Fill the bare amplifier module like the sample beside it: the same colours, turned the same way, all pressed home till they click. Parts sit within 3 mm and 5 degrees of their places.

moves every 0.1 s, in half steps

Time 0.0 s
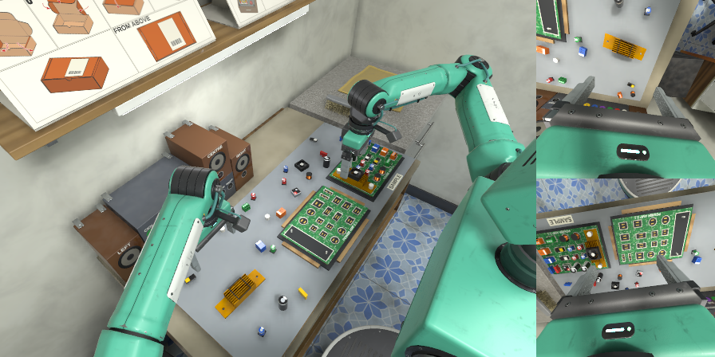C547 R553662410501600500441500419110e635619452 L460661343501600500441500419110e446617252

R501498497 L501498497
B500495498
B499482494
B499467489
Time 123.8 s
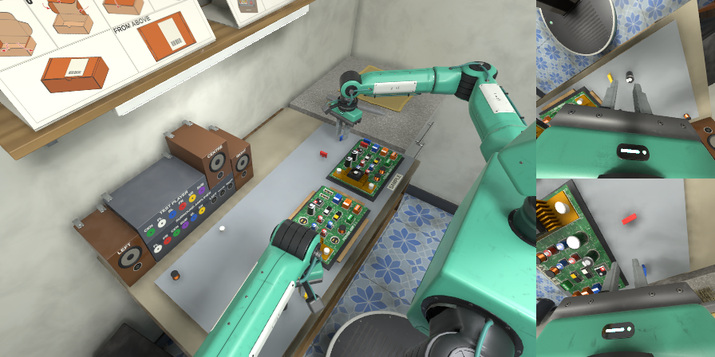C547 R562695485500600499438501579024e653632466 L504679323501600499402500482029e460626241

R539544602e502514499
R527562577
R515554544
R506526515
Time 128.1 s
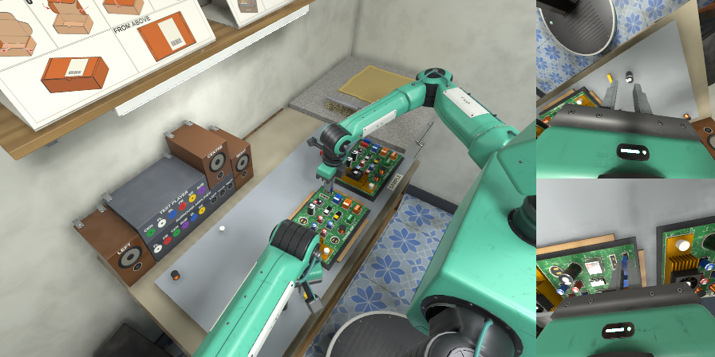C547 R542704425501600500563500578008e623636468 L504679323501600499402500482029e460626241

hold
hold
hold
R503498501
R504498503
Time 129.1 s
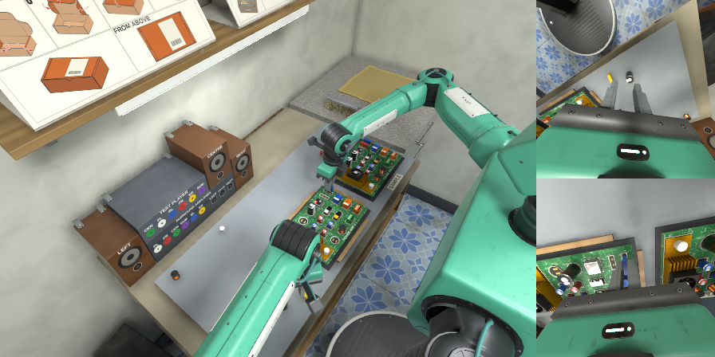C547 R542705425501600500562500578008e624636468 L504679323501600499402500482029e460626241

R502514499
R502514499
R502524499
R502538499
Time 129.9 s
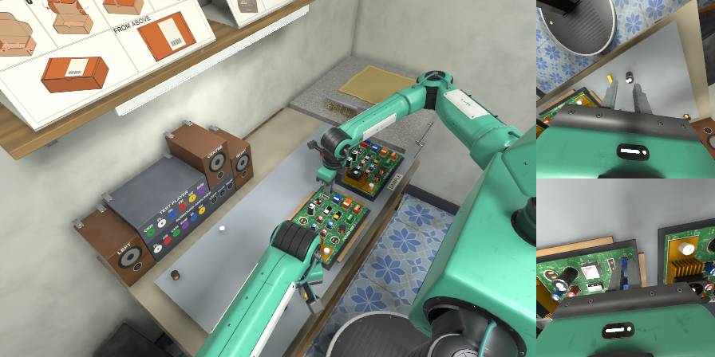C547 R542708425500600501562500578008e623638467 L504679323501600499402500482029e460626242

R503504498
hold
hold
hold
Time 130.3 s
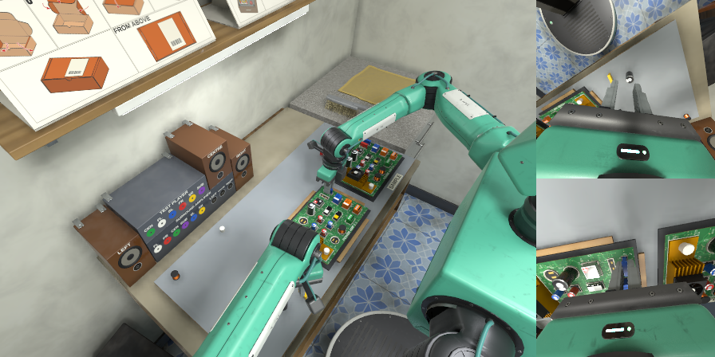C547 R542708425500600500562500578008e623638467 L504679323501600499402500482029e460626241

R503502498499500498510
R503502498499500498507
R502502499
hold
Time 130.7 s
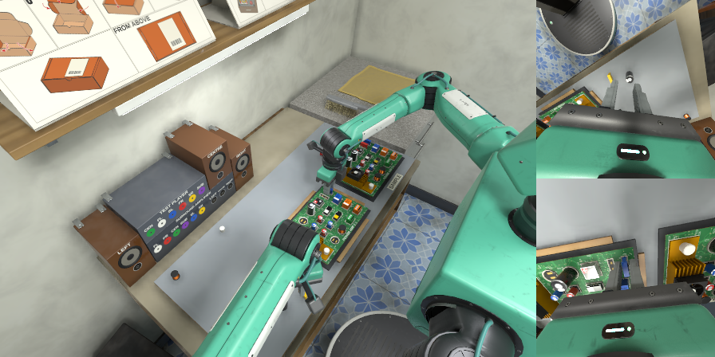C547 R542708425501600500562500578015e623638467 L504679323501600499402501482029e460626241

R502492499
R502460499
R502430503
R505444525
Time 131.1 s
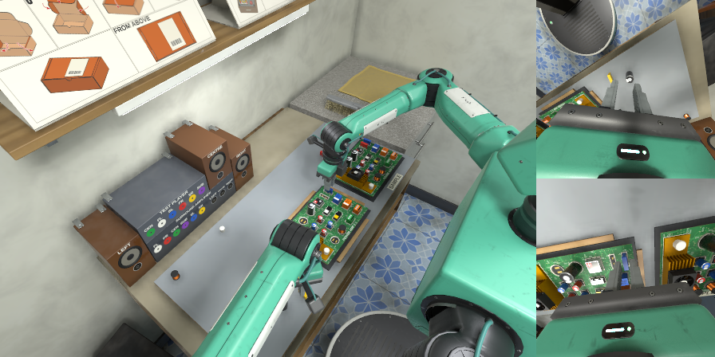C547 R542703425501600500563500578015e624635468 L504679323501600499402500482029e460626241

R506478552e524486503
R505496584500498500500e531490503
R506498606
R509498614500498500500
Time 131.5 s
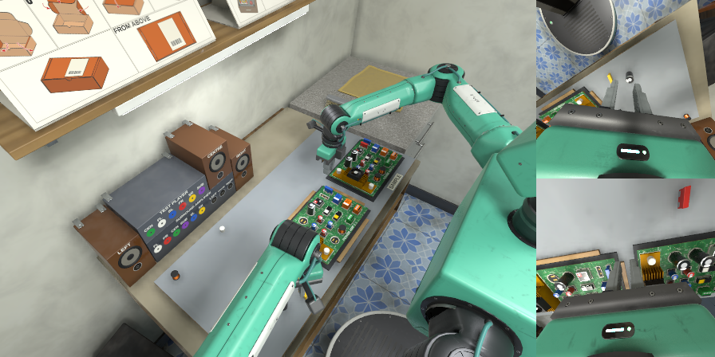C547 R543698442501600500562500579015e632633468 L504679323501600499402501482029e460626241

R509498614500496500500
R508502612
R506510609503498501500
R505534587
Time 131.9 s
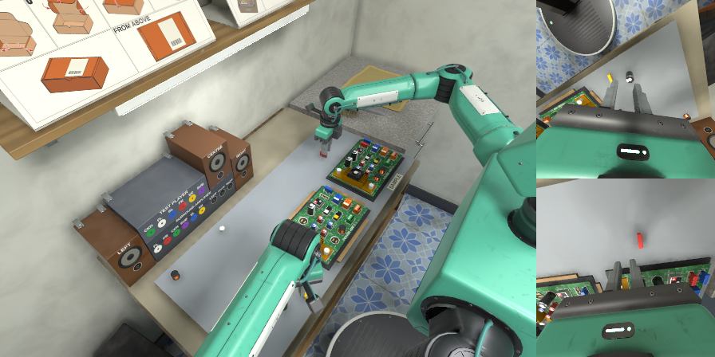C547 R544699467501600499560500580015e637634468 L504679323501600499402500482029e460626241

R504552557
R502540529
hold
R501500497
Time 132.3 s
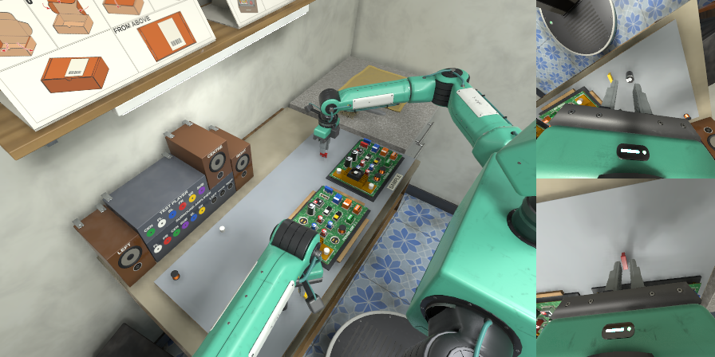C547 R544707476501600500560500580015e636637468 L504679323501600499402500482029e460626241

hold
hold
hold
R501512497500498500508e491496500
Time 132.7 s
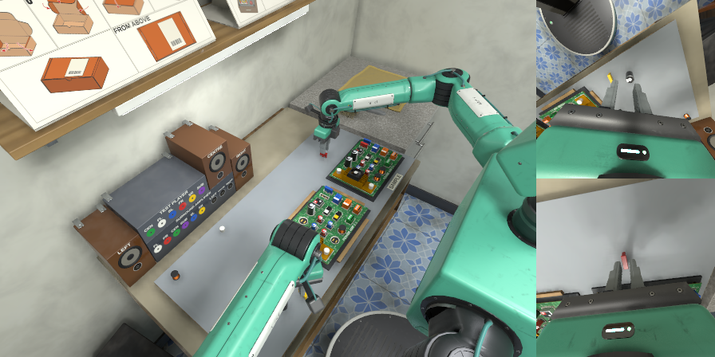C547 R544707475500600500560500580019e636637468 L504679323501600499402500482029e460626241

R501522497e493504499
R501520497e493512499
R501516497e493510499
Re491502500
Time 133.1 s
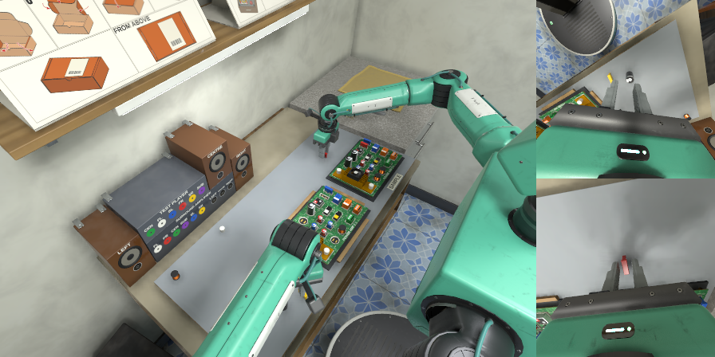C547 R544712475501600500559499581023e636638468 L504679323501600499402500482029e460626241

hold
hold
hold
hold
hold
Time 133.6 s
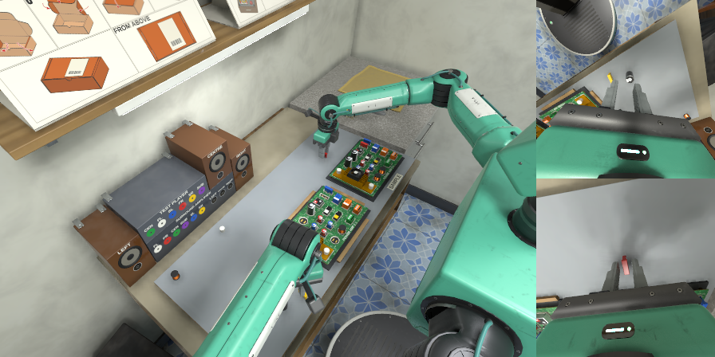C547 R544711475501600500559499580023e635638468 L504679323501600499402500482029e460626241

R502498499500500500477
hold
hold
hold
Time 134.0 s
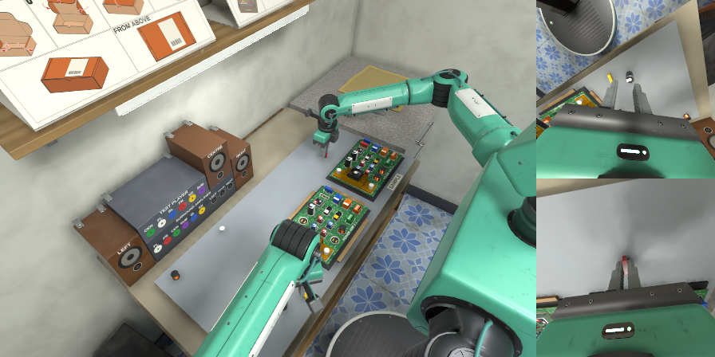C547 R544711475501600500559500581008e636638468 L504679323501600499402500482029e460626241

R499478482
R495440455
R493424422500502500500
R491436393
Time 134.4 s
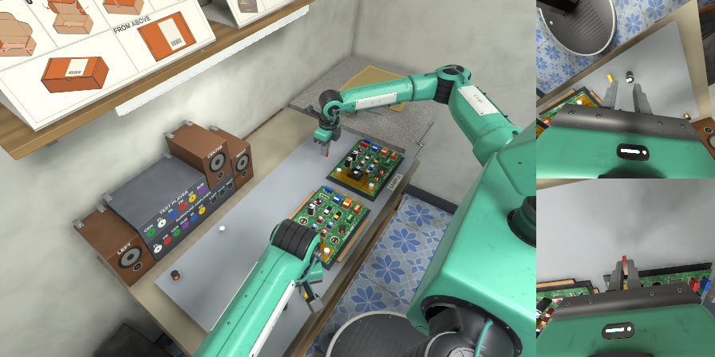C547 R543700463500600501560499580008e636634468 L504679323501600499402500482029e460626241

R487460377500502500500
R485482374498502501500
R485496371497504499500e449496499
R486500373e438496496
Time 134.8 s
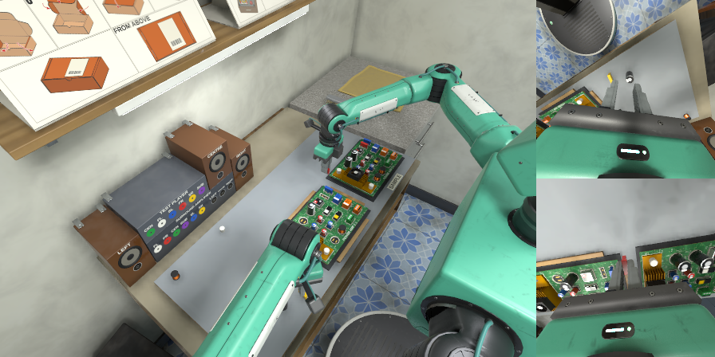C547 R540696436501600500562499579008e628633468 L504679323501600499402500482029e460626241

R488500388
R493500417500502500500
R495510450
R500528479
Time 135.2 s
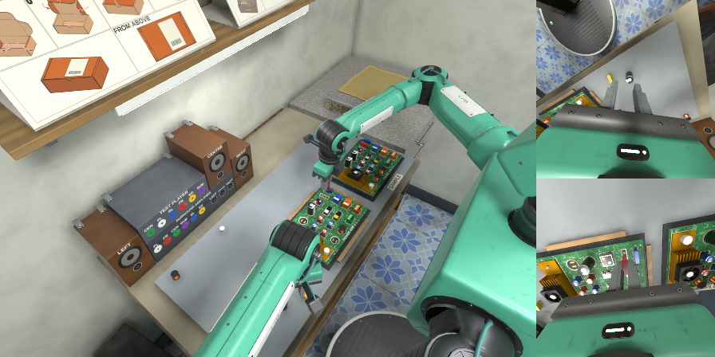C547 R538698420501600501563499578008e618633467 L504679323501600499402501482029e460626241

R502530495
R503516501498500501500
hold
hold
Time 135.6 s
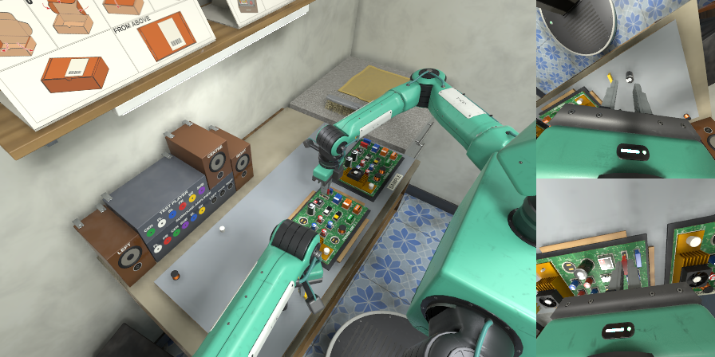C547 R538702420500600500563500578008e618636467 L504679323501600499402500482029e460626241

hold
R502512499
R502526499
R502524499
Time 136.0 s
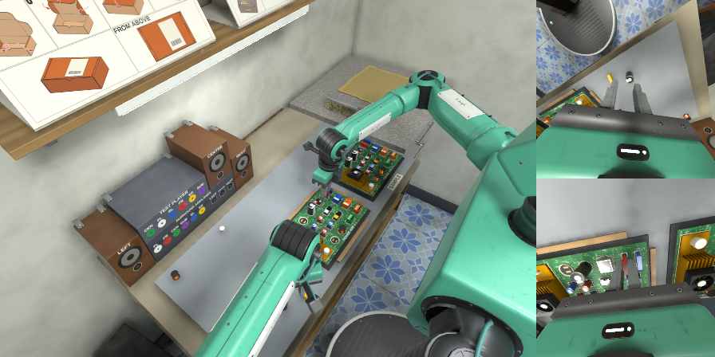C547 R538705420501600500563500578008e617637467 L504679323501600499402500482029e460626241

R502516499
R502524499
R502534499
R502538499
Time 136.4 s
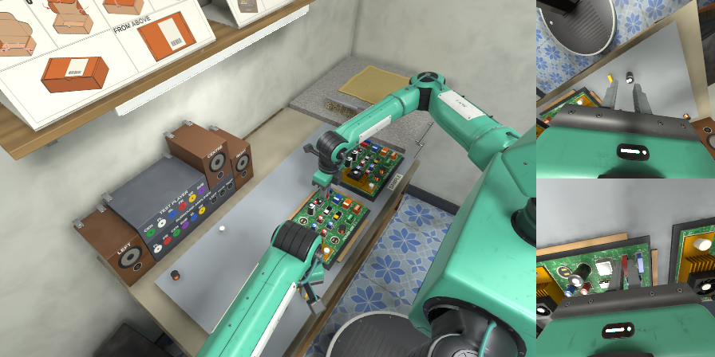C547 R538707420499600501563500578009e617638467 L505679322500600500402500482029e460626241

R503536501
R503522501
R503508501e501494502
R503504501e497496499
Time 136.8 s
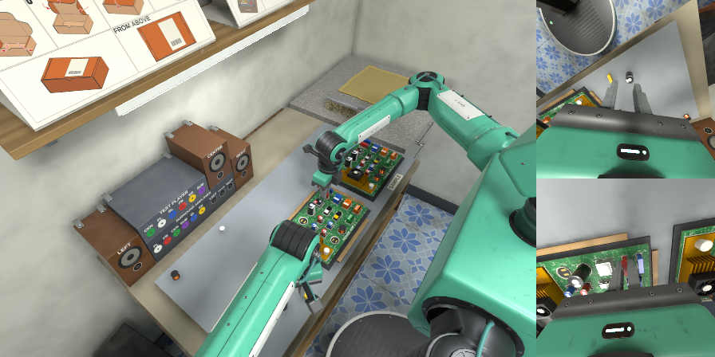C547 R538707420500600499563500578008e617638467 L504679323501600499402501482029e460626242

hold
hold
hold
R503504501500500500510 L471498509500476500507
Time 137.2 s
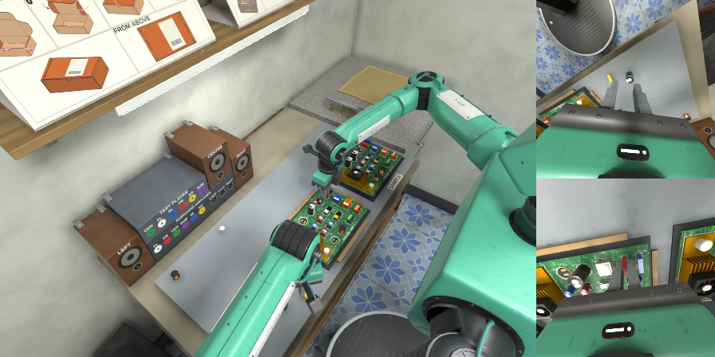C547 R538707420500600500563500578008e617638467 L504679323501600499402500482029e460626241

R503498501500500500507 L438498521500450500500
R502466499 L408500533500426500500
R504424500 L387500540500408500500
R522408515 L379498542501402502500
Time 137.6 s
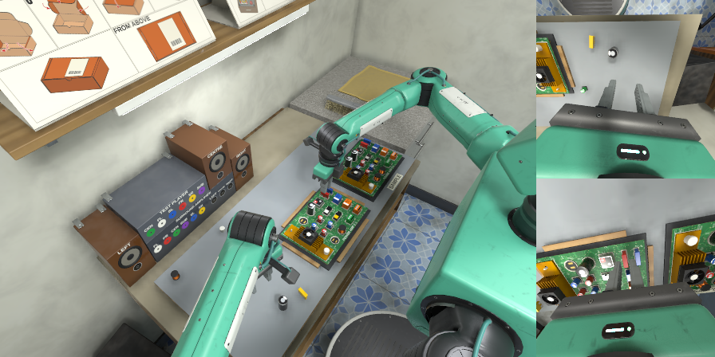C547 R538697421500600500563500578015e618635467 L482679331501600499430501428036e460627240

R543406531 L376500544499400503500e492496523
R563412547e581460505 L377510546499400503500e489498534
R574422559e595466502 L377524546501400502500e488506541
R563452552 L376548544501400502500e487516551
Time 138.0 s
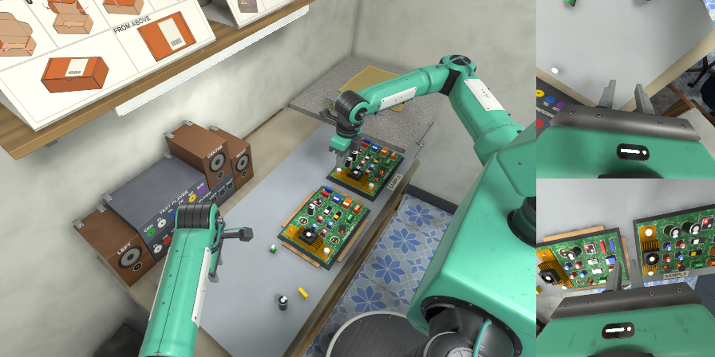C547 R552680431500600500563500578015e635626468 L454683341502600499498499400036e459627247

R545484535 L374564545501400502500
R520498516 L371574544499400503500
R506502503 L377576543499404503500
R502500499 L404572533502422503500
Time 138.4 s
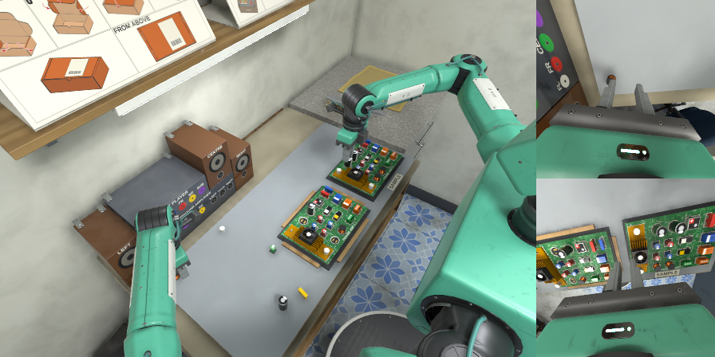C547 R556679435500600500563500578015e643626468 L427700350502600499565498424036e456634261

L436566522502446503500
L469540510501472502500
hold
hold
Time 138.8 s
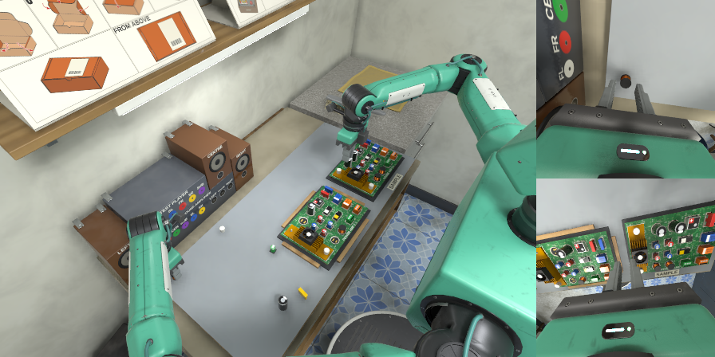C547 R556679435500600500563500578015e643626468 L421707352501600499578498438036e456638267

hold
hold
hold
L503512501
L503522501
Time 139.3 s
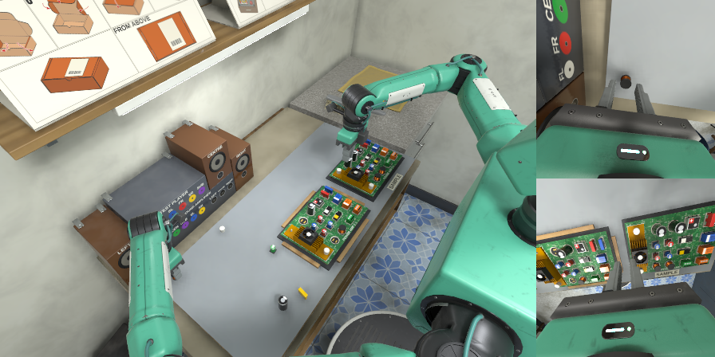C547 R556679435500600500563500578015e643626468 L421708353501600499578499437036e456638267

L502522499
L502514499
hold
hold
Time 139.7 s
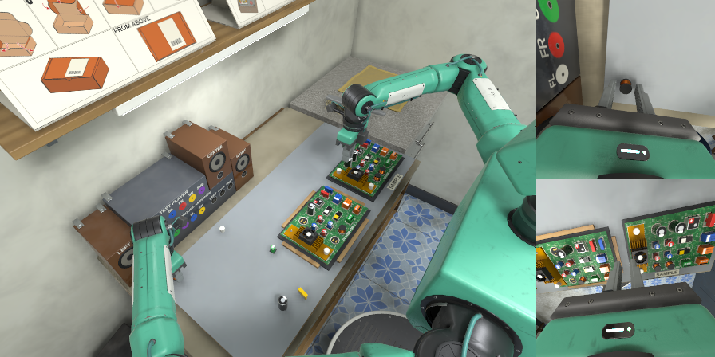C547 R556679435501600500563500578015e643626468 L421711353501600499578499437036e456640267

L502498499
hold
L502498499500500500464
hold
hold
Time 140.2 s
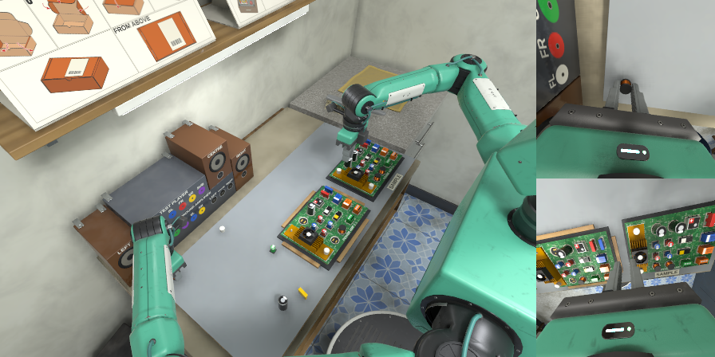C547 R556679435501600500563500578015e643626468 L421712353501600499578499437020e456640267

hold
L506492499
L530460504
L559424511e499460489
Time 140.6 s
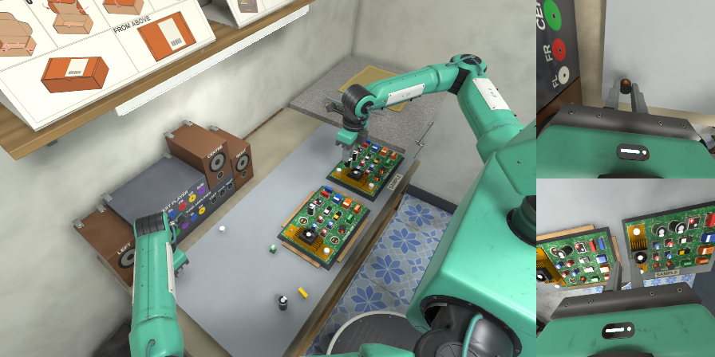C547 R555679435501600500563500578015e643626468 L426706354501600500578499437020e456639267

L591406516e499454489
L614412519
L621446524
L624480525
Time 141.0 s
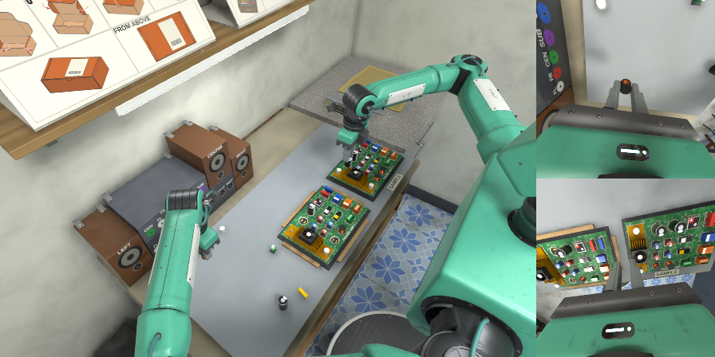C547 R556679435500600500563500578015e643626468 L449691358500600500578499437020e456631265

L621498524
L623500523500500500500
L623500523
L623500523
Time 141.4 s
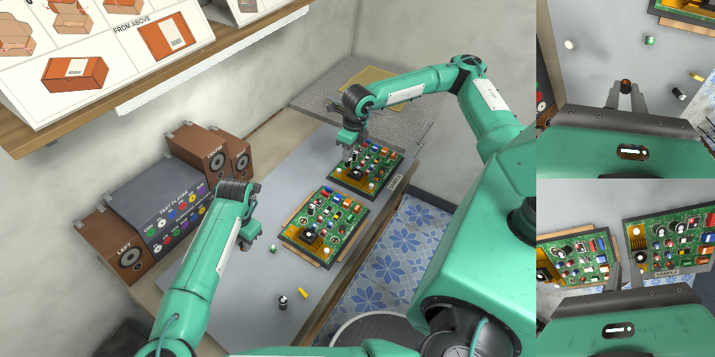C547 R556679435501600500563500578015e643626468 L476691364500600499578500437020e456631271

L623500523e502494556
L623500523
L620498522
L620498522
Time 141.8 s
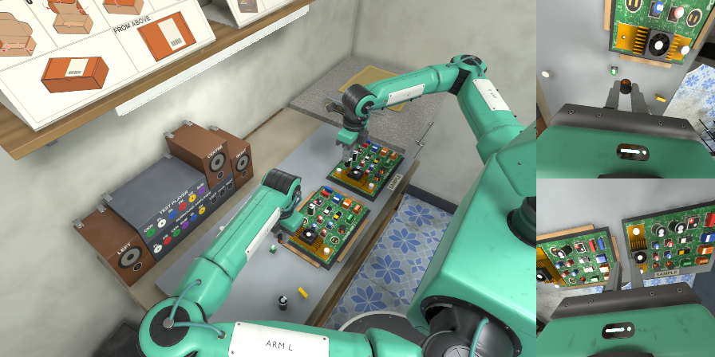C547 R556679435501600500563500578015e643626468 L502691369500600499578500437020e457630286

L620498522
L622500522
L620500522
L616502523
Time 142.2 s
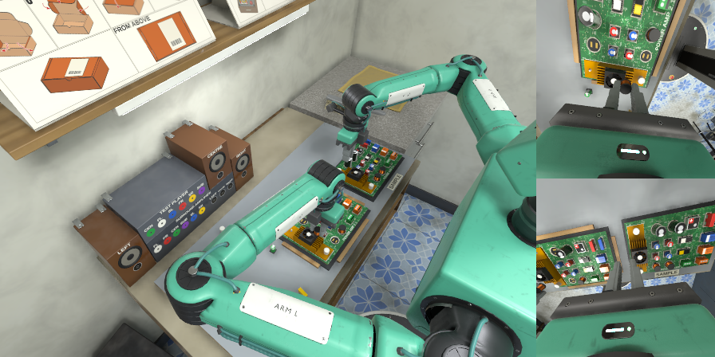C547 R556679435500600500563500578015e643626468 L529691374500600499578499437020e462630306

L594514516
L562532509
L529552502
L508562498e503536505
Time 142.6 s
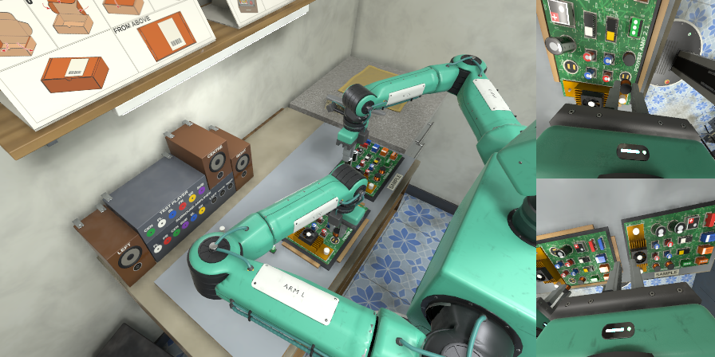C547 R556679435500600500563500578015e643626468 L540700376500600499578499437020e468635319

L501540497502500499500e499518498
L501512497
hold
hold
